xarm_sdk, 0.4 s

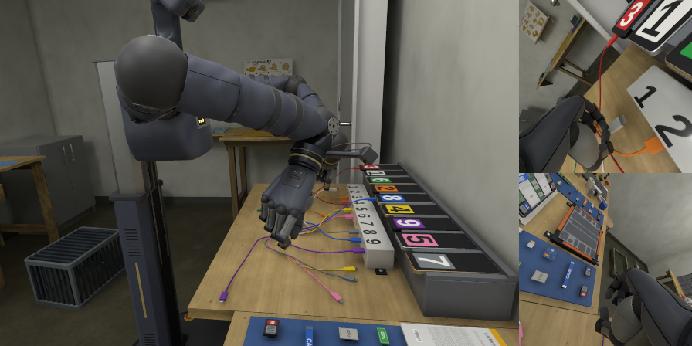R 385 -413 148, -18 6 -98, -36 -93 0, 6, tips 17 32 106, 18 62 108, 6 44 74, -10 40 66, -21 39 59. L 491 180 39, -20 -1 -98, 0 -100 1, 0, tips 17 -38 107, 19 -51 108, 6 -45 65, -10 -43 57, -22 -41 52. Base. Camera 412 -941 432, -13 95 -28, 99 12 -5
right.set_servo_cartesian([385.1, -413.0, 147.6, 179.8, 11.0, -21.0])
right.set_gripper_position(56)
right.move_thumb(17.5, 31.6, 106.0)
right.move_index(17.9, 62.2, 107.6)
right.move_middle(6.5, 43.8, 74.5)
right.move_ring(-10.0, 40.4, 65.6)
right.move_little(-21.2, 39.5, 59.2)
left.set_servo_cartesian([491.2, 180.4, 39.0, 179.7, 11.4, 0.2])
left.set_gripper_position(0)
left.move_thumb(17.3, -38.3, 106.7)
left.move_index(19.1, -51.2, 108.5)
left.move_middle(6.4, -44.5, 64.6)
left.move_ring(-9.9, -42.5, 57.3)
left.move_little(-21.9, -41.4, 52.0)
base.move(0.0, 0.0, 0.0)

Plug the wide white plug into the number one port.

right.set_servo_cartesian([385.3, -413.2, 147.4, 179.8, 11.0, -21.0])
right.set_gripper_position(61)
right.move_thumb(17.5, 31.1, 106.4)
right.move_index(17.8, 61.9, 107.5)
right.move_middle(6.4, 43.5, 73.9)
right.move_ring(-10.0, 40.3, 65.5)
right.move_little(-20.8, 39.5, 59.3)
left.set_servo_cartesian([502.5, 182.5, 21.7, 180.0, 11.0, -1.8])
left.set_gripper_position(2)
left.move_thumb(20.8, -58.4, 93.3)
left.move_index(23.6, -32.8, 94.0)
left.move_middle(6.3, -44.5, 63.6)
left.move_ring(-9.9, -43.5, 55.8)
left.move_little(-21.9, -41.9, 50.5)
base.move(0.1, 0.0, 0.0)
